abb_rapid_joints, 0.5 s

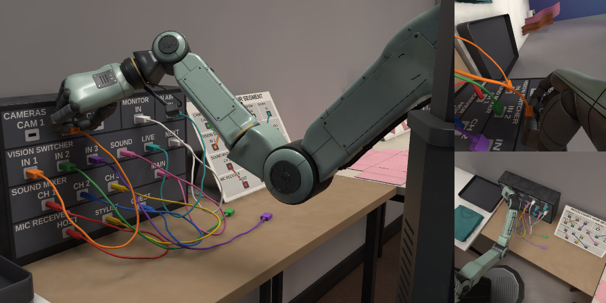R joints -64 36 95 39 -79 -86, 279 703 1035, 29 67 -68, -84 52 15, 6, tips 19 38 128, 26 72 130, 8 55 75, -14 52 67. Torso joints 580. Base. Camera -597 243 1205, 96 15 -22, 16 -99 0
MoveAbsJ [-63.8,36.4,94.7,39.0,-79.4,-85.7], vmax, fine, tool0;
g_MoveTo 6.4;
Set_thumb [19.0,37.6,128.0];
Set_index [26.4,71.6,130.2];
Set_middle [8.3,54.6,75.4];
Set_ring [-13.5,52.2,67.1];
Set_torso [580.0];
Set_base [0.0,0.0,0.0];

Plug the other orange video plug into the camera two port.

MoveAbsJ [-63.8,36.4,95.3,38.8,-79.9,-85.2], vmax, fine, tool0;
g_MoveTo 8.1;
Set_thumb [18.8,36.6,128.1];
Set_index [26.1,72.7,130.3];
Set_middle [8.3,54.6,75.5];
Set_ring [-13.5,52.1,67.2];
Set_base [0.1,0.0,0.0];
